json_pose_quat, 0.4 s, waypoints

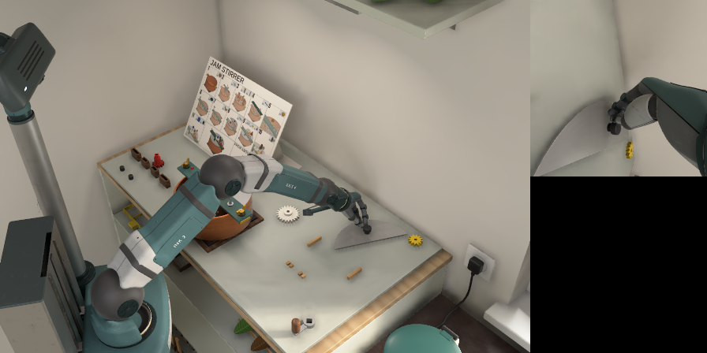R 719 296 38, 40 -26 -88, 54 84 0, 0, tips 14 45 123, 23 51 125, 6 55 124. Base. Camera 261 -898 1270, 12 76 -64, 98 -18 -4
{"arm": {"position": [0.719, 0.296, 0.038], "rotation": [0.234, 0.273, 0.930, -0.069], "gripper": 0.000, "thumb": [0.014, 0.045, 0.123], "index": [0.023, 0.051, 0.125], "middle": [0.006, 0.055, 0.124]}, "base": [0.000, 0.000, 0.000]}

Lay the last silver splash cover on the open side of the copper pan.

{"arm": {"position": [0.718, 0.296, 0.041], "rotation": [0.213, 0.295, 0.929, -0.067], "thumb": [0.015, 0.043, 0.123], "index": [0.024, 0.049, 0.125], "middle": [0.006, 0.057, 0.124]}}
